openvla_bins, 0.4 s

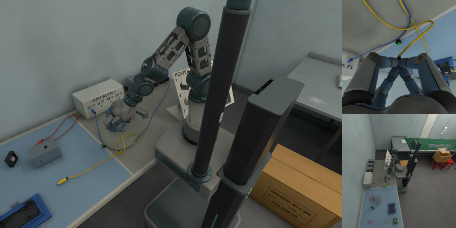R -270 58 874, -62 66 42, -45 14 -88, 4, tips 0 -15 154, 13 0 154, 0 9 151, -8 0 151. Base. Camera 735, 5 -78 -63

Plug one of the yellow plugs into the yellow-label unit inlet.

149 85 186 127 151 147 0 128 128 128 128 128 128 128 128 128 128 128 128 128 128 128
